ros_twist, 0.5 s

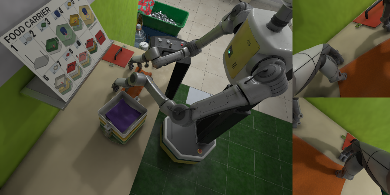R 634 -183 836, 0 0 -100, 95 -32 0, 40, tips 14 23 134, 25 79 135, 6 79 135, -11 79 131. L 705 20 836, 1 -1 -100, -95 32 -1, 39, tips 14 -23 134, 25 -78 135, 7 -79 135, -11 -79 131. Base. Camera 612 706 1817, -7 -55 -83, -99 -8 14

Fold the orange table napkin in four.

right_twist: {linear: {x: 0.000, y: 0.000, z: -0.001}, angular: {x: 0.00, y: 0.01, z: 0.00}}
right_gripper: {position: 0.025}
right_thumb: {thumb_x: 0.002, thumb_y: 0.012, thumb_z: 0.001}
right_index: {index_x: 0.000, index_y: -0.016, index_z: 0.000}
right_middle: {middle_x: 0.000, middle_y: -0.017, middle_z: 0.000}
right_ring: {ring_x: 0.000, ring_y: -0.017, ring_z: 0.000}
left_twist: {linear: {x: 0.000, y: 0.000, z: -0.001}, angular: {x: 0.00, y: 0.00, z: 0.00}}
left_gripper: {position: 0.025}
left_thumb: {thumb_x: 0.003, thumb_y: -0.012, thumb_z: 0.000}
left_index: {index_x: 0.000, index_y: 0.019, index_z: 0.000}
left_middle: {middle_x: 0.000, middle_y: 0.018, middle_z: 0.000}
left_ring: {ring_x: 0.000, ring_y: 0.018, ring_z: 0.000}
cmd_vel: {linear: {x: 0.000, y: 0.000}, angular: {z: 0.000}}
